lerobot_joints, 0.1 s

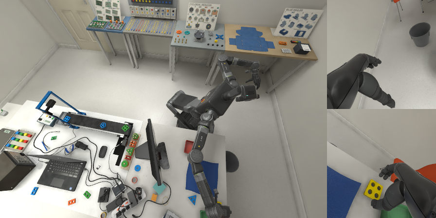R joints -44 103 63 45 127 -74 -63, 520 -661 47, 0 0 -100, 90 44 0, 64, tips 15 7 124, 24 86 125, 6 87 125, -10 40 66, -21 39 60. L joints 105 140 -74 127 124 -69 -39, 247 471 73, 1 0 -100, -91 42 0, 96, tips 15 12 123, 21 -106 124, 4 -106 125, -13 -107 122, -28 -104 102. Torso joints 84. Base. Camera 120 -747 1163, -33 34 -88, 76 65 -3
{"right_j1.pos": -44.1, "right_j2.pos": 102.8, "right_j3.pos": 62.8, "right_j4.pos": 45.5, "right_j5.pos": 127.5, "right_j6.pos": -74.2, "right_j7.pos": -62.6, "right_grip.pos": 67, "right_thumb_x.pos": 15.4, "right_thumb_y.pos": 7.4, "right_thumb_z.pos": 124.4, "right_index_x.pos": 24.2, "right_index_y.pos": 86.4, "right_index_z.pos": 125.4, "right_middle_x.pos": 6.4, "right_middle_y.pos": 86.9, "right_middle_z.pos": 125.2, "right_ring_x.pos": -9.8, "right_ring_y.pos": 40.3, "right_ring_z.pos": 65.9, "right_little_x.pos": -21.4, "right_little_y.pos": 39.3, "right_little_z.pos": 59.8, "left_j1.pos": 105.2, "left_j2.pos": 139.7, "left_j3.pos": -73.7, "left_j4.pos": 126.7, "left_j5.pos": 123.6, "left_j6.pos": -68.8, "left_j7.pos": -39.4, "left_grip.pos": 100, "left_thumb_x.pos": 15.0, "left_thumb_y.pos": 12.0, "left_thumb_z.pos": 123.1, "left_index_x.pos": 21.1, "left_index_y.pos": -105.7, "left_index_z.pos": 124.2, "left_middle_x.pos": 4.0, "left_middle_y.pos": -106.2, "left_middle_z.pos": 125.3, "left_ring_x.pos": -12.5, "left_ring_y.pos": -106.9, "left_ring_z.pos": 121.5, "left_little_x.pos": -28.1, "left_little_y.pos": -104.4, "left_little_z.pos": 102.2, "t1.pos": 83.9, "forward.pos": 0.0, "left.pos": 0.0, "turn_left.pos": 0.0}

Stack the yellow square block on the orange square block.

{"right_j1.pos": -46.6, "right_j2.pos": 102.8, "right_j3.pos": 62.4, "right_j4.pos": 45.1, "right_j5.pos": 129.6, "right_j6.pos": -72.3, "right_j7.pos": -64.3, "right_grip.pos": 67, "right_thumb_x.pos": 15.5, "right_thumb_y.pos": 7.1, "right_thumb_z.pos": 124.4, "right_index_x.pos": 24.1, "right_index_y.pos": 86.6, "right_index_z.pos": 125.4, "right_middle_x.pos": 6.4, "right_middle_y.pos": 87.1, "right_middle_z.pos": 125.2, "right_ring_x.pos": -9.9, "right_ring_y.pos": 40.4, "right_ring_z.pos": 65.2, "right_little_x.pos": -21.2, "right_little_y.pos": 39.3, "right_little_z.pos": 59.8, "left_j1.pos": 105.2, "left_j2.pos": 139.7, "left_j3.pos": -73.7, "left_j4.pos": 126.7, "left_j5.pos": 123.6, "left_j6.pos": -68.8, "left_j7.pos": -39.4, "left_grip.pos": 100, "left_thumb_x.pos": 15.0, "left_thumb_y.pos": 12.0, "left_thumb_z.pos": 123.1, "left_index_x.pos": 21.1, "left_index_y.pos": -105.7, "left_index_z.pos": 124.2, "left_middle_x.pos": 4.0, "left_middle_y.pos": -106.2, "left_middle_z.pos": 125.3, "left_ring_x.pos": -12.5, "left_ring_y.pos": -106.9, "left_ring_z.pos": 121.5, "left_little_x.pos": -28.1, "left_little_y.pos": -104.4, "left_little_z.pos": 102.2, "t1.pos": 83.9, "forward.pos": 0.0, "left.pos": 0.0, "turn_left.pos": 0.0}
